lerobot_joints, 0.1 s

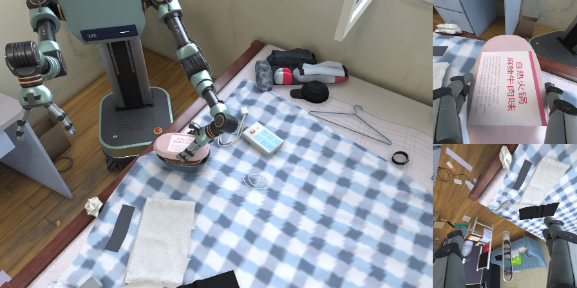R joints 78 -8 61 -6 -109 -86, 737 -168 470, 50 0 -87, 0 100 0, 126, tips 0 -75 146, 12 74 147, -12 74 147. L joints 46 17 43 53 -111 -28, 571 246 108, -22 -68 -70, -93 37 -7, 123, tips 0 75 145, 12 -61 147, -12 -68 148. Torso joints 447. Camera 1536 213 1309, -62 10 -78, 18 98 -1
{"right_j1.pos": 77.8, "right_j2.pos": -7.9, "right_j3.pos": 60.8, "right_j4.pos": -5.6, "right_j5.pos": -108.8, "right_j6.pos": -85.9, "right_grip.pos": 100, "right_thumb_x.pos": 0.0, "right_thumb_y.pos": -74.9, "right_thumb_z.pos": 145.6, "right_index_x.pos": 11.5, "right_index_y.pos": 73.6, "right_index_z.pos": 146.7, "right_middle_x.pos": -11.5, "right_middle_y.pos": 73.6, "right_middle_z.pos": 146.7, "left_j1.pos": 46.1, "left_j2.pos": 16.8, "left_j3.pos": 42.6, "left_j4.pos": 52.6, "left_j5.pos": -110.7, "left_j6.pos": -28.1, "left_grip.pos": 98, "left_thumb_x.pos": 0.0, "left_thumb_y.pos": 75.5, "left_thumb_z.pos": 145.0, "left_index_x.pos": 11.5, "left_index_y.pos": -61.1, "left_index_z.pos": 147.4, "left_middle_x.pos": -11.5, "left_middle_y.pos": -68.3, "left_middle_z.pos": 147.7, "t1.pos": 446.8}

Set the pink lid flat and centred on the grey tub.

{"right_j1.pos": 77.8, "right_j2.pos": -7.9, "right_j3.pos": 60.7, "right_j4.pos": -5.6, "right_j5.pos": -108.8, "right_j6.pos": -85.8, "right_grip.pos": 100, "right_thumb_x.pos": 0.0, "right_thumb_y.pos": -74.9, "right_thumb_z.pos": 145.6, "right_index_x.pos": 11.5, "right_index_y.pos": 73.6, "right_index_z.pos": 146.8, "right_middle_x.pos": -11.5, "right_middle_y.pos": 73.6, "right_middle_z.pos": 146.8, "left_j1.pos": 48.4, "left_j2.pos": 16.2, "left_j3.pos": 36.9, "left_j4.pos": 50.0, "left_j5.pos": -108.9, "left_j6.pos": -31.7, "left_grip.pos": 86, "left_thumb_x.pos": 0.0, "left_thumb_y.pos": 61.3, "left_thumb_z.pos": 149.4, "left_index_x.pos": 11.5, "left_index_y.pos": -43.7, "left_index_z.pos": 149.5, "left_middle_x.pos": -11.5, "left_middle_y.pos": -61.2, "left_middle_z.pos": 150.5, "t1.pos": 446.8}
